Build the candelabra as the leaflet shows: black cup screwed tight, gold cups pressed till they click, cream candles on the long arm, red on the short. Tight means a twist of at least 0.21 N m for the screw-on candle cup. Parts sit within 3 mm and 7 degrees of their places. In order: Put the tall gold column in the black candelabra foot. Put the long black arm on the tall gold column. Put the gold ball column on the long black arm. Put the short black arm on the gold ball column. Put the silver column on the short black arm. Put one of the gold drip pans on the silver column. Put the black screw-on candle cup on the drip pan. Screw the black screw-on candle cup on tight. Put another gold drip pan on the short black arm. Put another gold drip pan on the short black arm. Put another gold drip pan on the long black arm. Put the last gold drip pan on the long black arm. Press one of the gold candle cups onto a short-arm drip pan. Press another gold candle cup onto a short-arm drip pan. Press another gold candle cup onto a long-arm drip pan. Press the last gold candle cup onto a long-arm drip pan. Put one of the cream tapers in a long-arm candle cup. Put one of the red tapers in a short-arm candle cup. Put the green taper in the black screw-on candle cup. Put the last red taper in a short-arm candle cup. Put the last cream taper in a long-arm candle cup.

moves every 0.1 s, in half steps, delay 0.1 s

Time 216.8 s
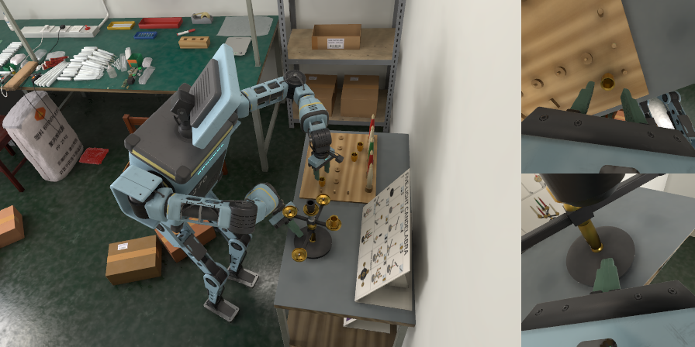C547 R498854483559554440428502430000e451779454 L525841548501600498424499435049e502774622

hold
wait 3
L502508500502502502500
L502518500
L500532500
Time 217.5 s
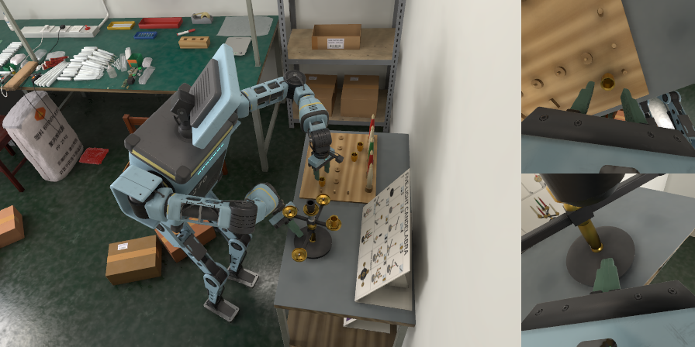C547 R498854483559554440428502430000e451779454 L525842548500600499423499436049e502774622

L500542500
L500540498
L500534498
L500526500
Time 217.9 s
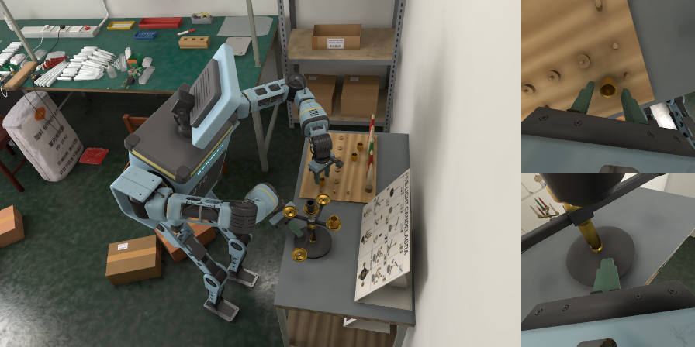C547 R498854483559554440428502430000e451779454 L525849548499600499423499436049e503777621

L500518500
hold
L502502500
L502500500
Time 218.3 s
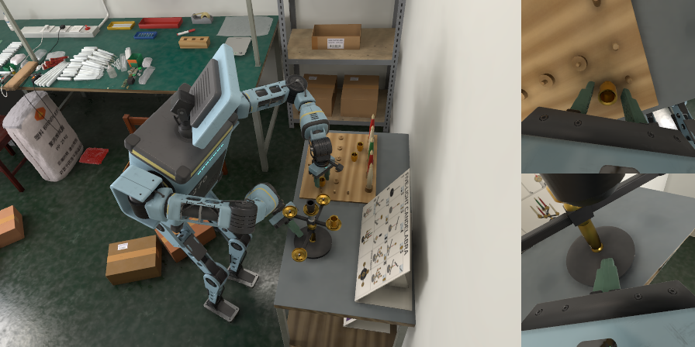C547 R498854483559554440428502430000e451779454 L525853548499600499423499436049e503779620

hold
hold
hold
hold
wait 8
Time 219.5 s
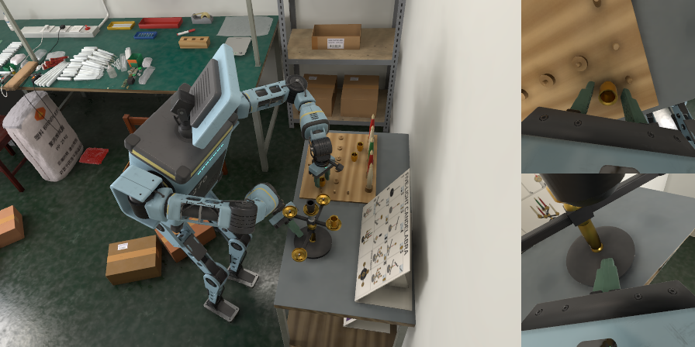C547 R498854483559554440428502430000e451779454 L525853548500600499423499436049e503779620

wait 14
L500500500500500500466
hold
hold
hold
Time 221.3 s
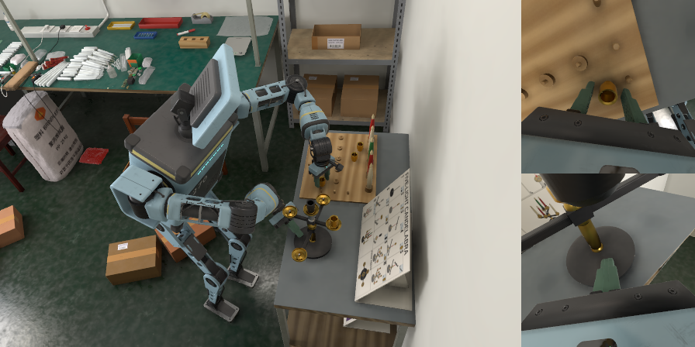C547 R498854483559554440428502430000e451779454 L525853548500600499423499436049e503779620

hold
hold
hold
hold
